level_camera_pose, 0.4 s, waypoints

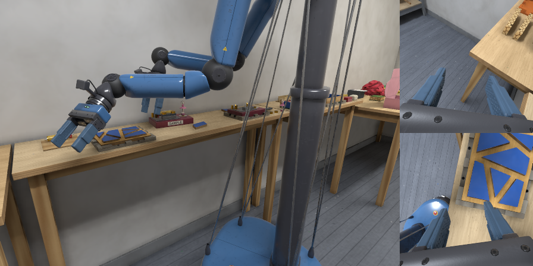R -200 208 934, -18 94 -29, -85 0 53, 59. L -343 213 568, -35 58 -74, -90 0 43, 69. Base. Camera 325, 0 31 95, 100 0 0
R450552484482594471415500553059 L414553392465558426410500543069 B500500500

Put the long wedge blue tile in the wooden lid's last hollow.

R456548486482594471415500553059
